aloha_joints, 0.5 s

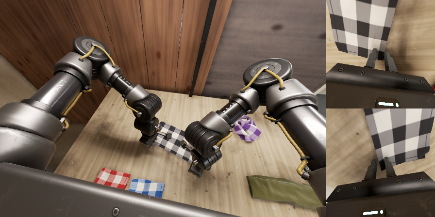R joints 91 -3 -125 133 -70 -26 153, 315 -105 840, 12 -5 -99, 93 -33 13, 23. L joints 93 11 -125 123 -59 -23 87, 393 115 840, 13 -4 -99, -93 34 -13, 23. Torso joints 757. Base. Camera 126 14 1448, 63 12 -77, 18 -98 0
[1.628, 0.191, -2.180, 2.154, -1.022, -0.401, 1.525, 0.21, 1.582, -0.047, -2.183, 2.323, -1.221, -0.457, 2.666, 0.21, 0.757, 0.000, 0.000, 0.000]

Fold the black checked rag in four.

[1.628, 0.193, -2.171, 2.145, -1.033, -0.290, 1.518, 0.26, 1.575, 0.005, -2.157, 2.320, -1.143, -0.395, 2.577, 0.26, 0.757, 0.000, 0.000, 0.000]
